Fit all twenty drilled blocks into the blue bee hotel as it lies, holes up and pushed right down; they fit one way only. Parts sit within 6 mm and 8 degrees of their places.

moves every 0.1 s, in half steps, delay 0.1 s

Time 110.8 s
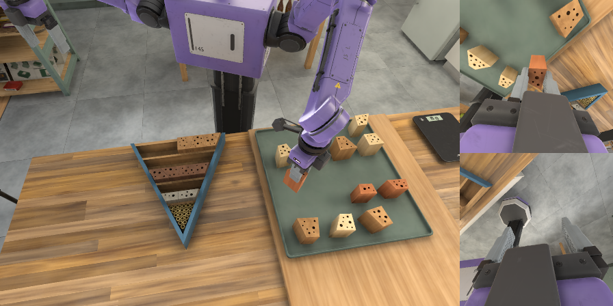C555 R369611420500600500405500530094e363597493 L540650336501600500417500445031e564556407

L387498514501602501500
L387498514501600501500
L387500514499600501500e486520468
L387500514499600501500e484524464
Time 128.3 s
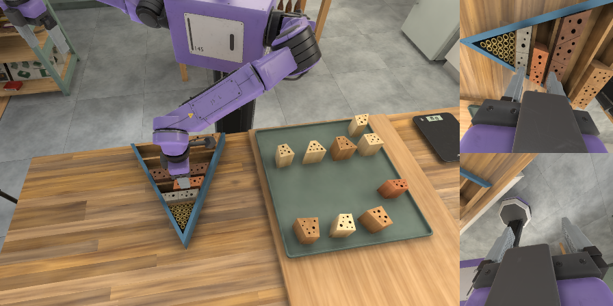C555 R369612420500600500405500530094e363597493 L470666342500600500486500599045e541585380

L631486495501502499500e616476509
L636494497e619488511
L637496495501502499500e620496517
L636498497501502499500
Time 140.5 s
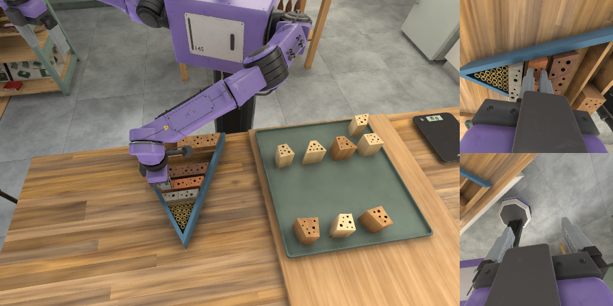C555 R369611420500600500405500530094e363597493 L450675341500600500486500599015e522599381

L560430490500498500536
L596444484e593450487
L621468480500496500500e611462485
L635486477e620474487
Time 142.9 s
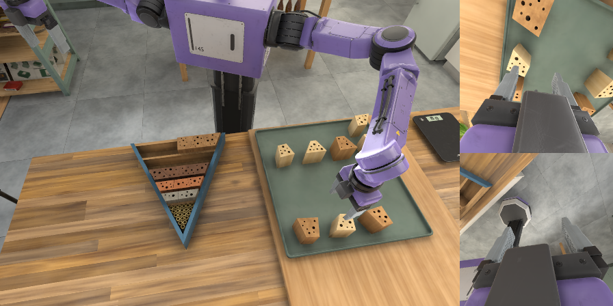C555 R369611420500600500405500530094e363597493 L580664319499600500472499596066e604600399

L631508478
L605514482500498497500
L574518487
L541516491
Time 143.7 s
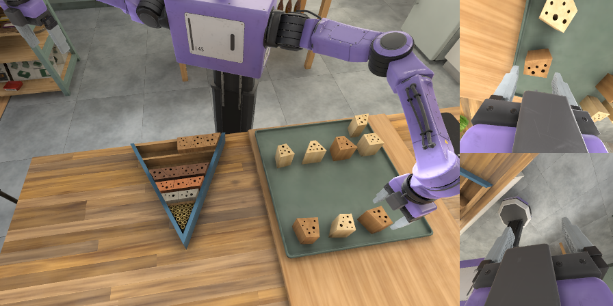C555 R369611420500600500405500530094e363597493 L605667315500600500470500596066e603603398

L500510500
L500520500
L500530500
L499532501
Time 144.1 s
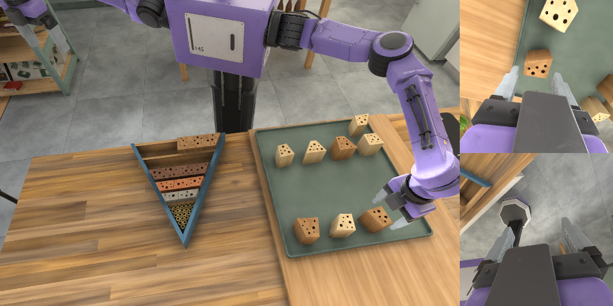C555 R369611420500600500405500530094e363597493 L605669315500600500470500596066e603603398

L499530501
L500524500
L500518500
hold
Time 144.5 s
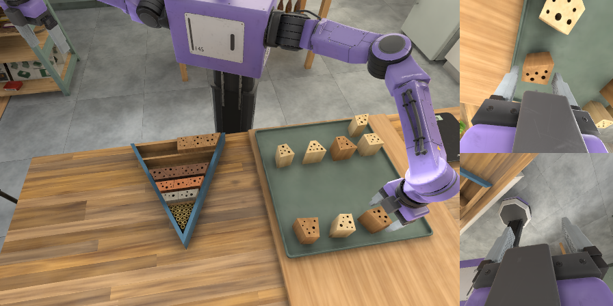C555 R369611420500600500405500530094e363597493 L604675315500600500470500596066e603604397

L500504500
L500502500500500500460
L500500500500500500460
L500500500500500500460
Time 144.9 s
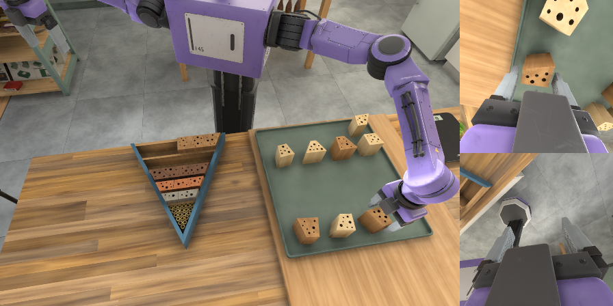C555 R369611420500600500405500530094e363597493 L604675315500600500470500596052e603605397

L500500500500500500490
L500496500500500500490
L500480500500500500490
L500456500e506498508
L499428501e506488511
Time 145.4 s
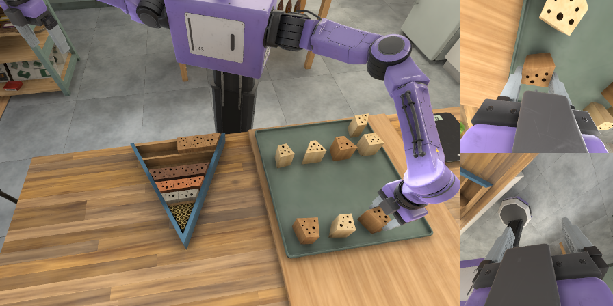C555 R369611420500600500405500530094e363597493 L604674314500600500470500596052e603604397

L497408503
L482402505
L462410512
L427436520
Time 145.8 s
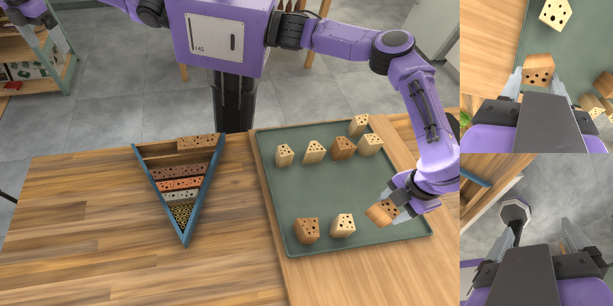C555 R369611420500600500405500530094e363597493 L603659315500600500470500595052e604600399

L399464530500502500500
L378484535
L370492541501504501500e503492508
L367494542501504501500e497492500
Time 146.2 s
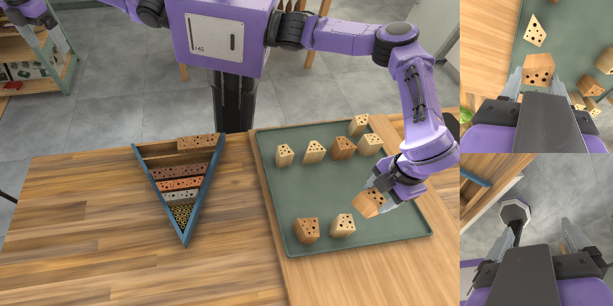C555 R369611420500600500405500530094e363597493 L586652320501600499471501596052e605598402

L368498544501506501500
L368498544
L368498547501504501500
L369498549501504501500
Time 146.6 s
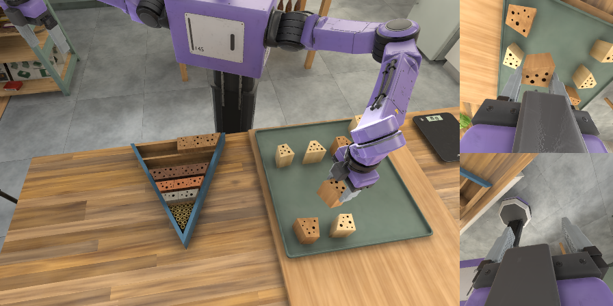C555 R369611420500600500405500530094e363597493 L563652327501600500474501596052e603594401

L369498549501504501500
L369498551501504501500e461470475
L369500551500504503500
L371500553500504503500
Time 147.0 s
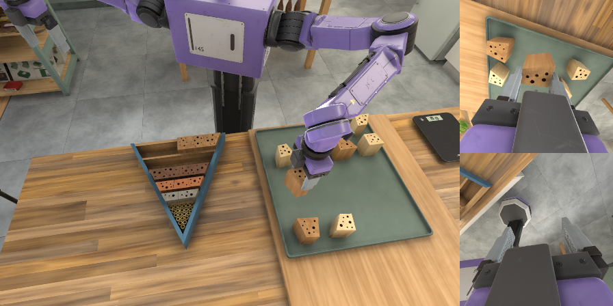C555 R369611420500600500405500530094e363597493 L541651335501600500476500597052e596589397

L372500554501504501500
L372500557501504501500e433466469
L372502557500506500500
L372502557
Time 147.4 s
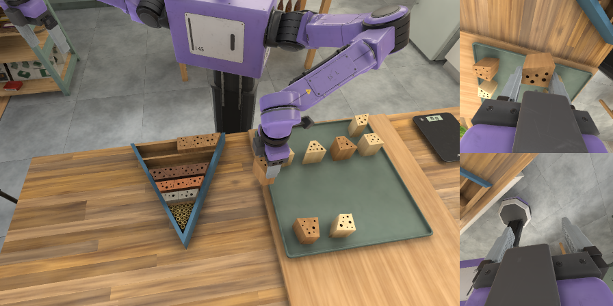C555 R369611420499600500405500530094e363597493 L519651344501600500478500598052e585582391

L374502558501504501500
L374502561501504501500e413474477
L375504562500504503500e410480480
L374504564500504503500e406484482
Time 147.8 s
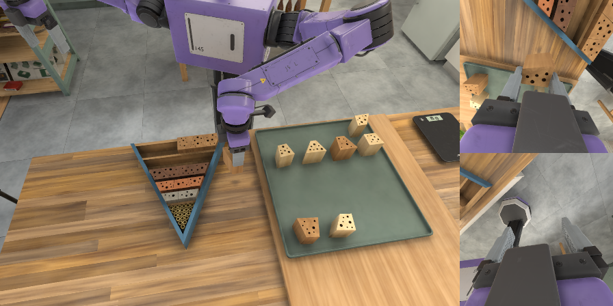C555 R369611420500600500405500530094e363597493 L500651353501600500480500598052e574578388

L376504565500504503500e400484488
L377504567501504501500e396488492
L377504567501504501500e394492498
L379506568501504501500e391496504
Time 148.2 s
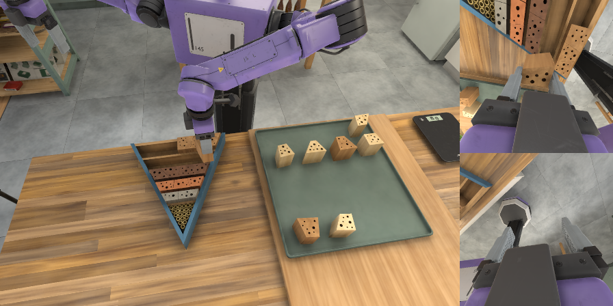C555 R369611420500600500405500530094e363597493 L476652365501600500483500599052e552574386

L381508568501504501500e394500509
L390514565e400506512
L402522557500502503500e410512513
L431532540e434516507
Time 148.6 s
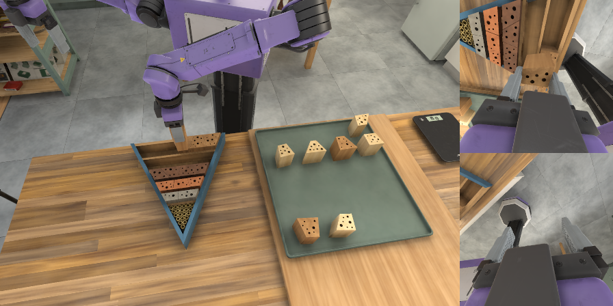C555 R369611420500600500405500530094e363597493 L456653376501600500485500599052e534575388

L459536525e458518502
L482528511
hold
hold
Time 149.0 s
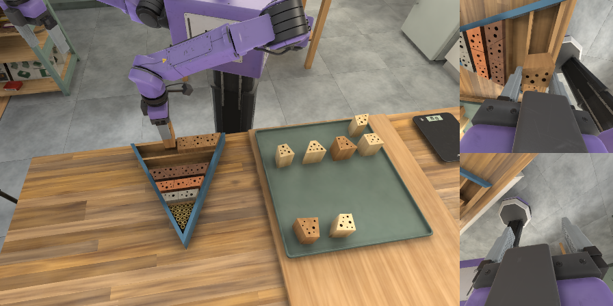C555 R369611420500600500405500530094e363597493 L449659380500600500485500599052e528577388

L500502503
hold
hold
L500506500
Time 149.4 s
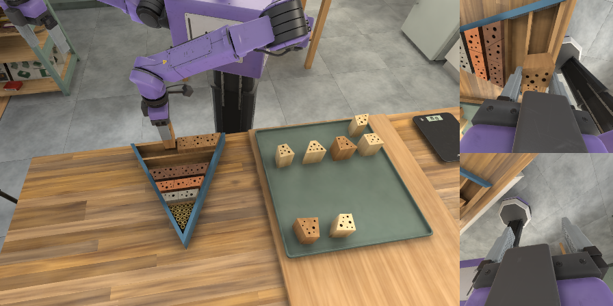C555 R369611420500600500405500530094e363597493 L449659380500600500485500599052e528577388

L503514500
L503524500
L501530501
L500534500
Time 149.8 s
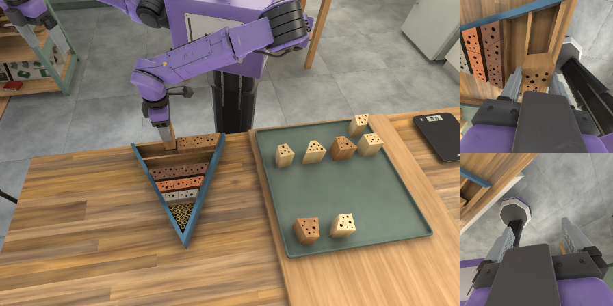C555 R369611420500600500405500530094e363597493 L449662380500600500485500599052e528579387

L500534500
L500530500
L501526501
L503526500
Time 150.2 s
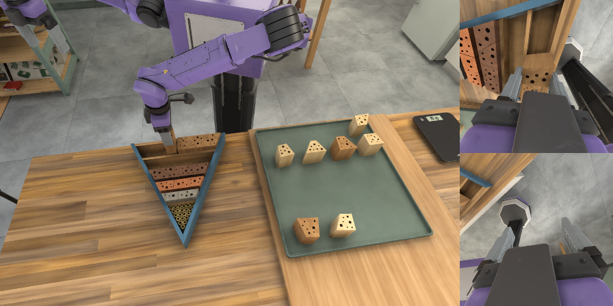C555 R369611420500600500405500530094e363597493 L449668380500600500485500599052e526581387

L504530501e497516492
L506534503e498518490
L506536503
L504534501
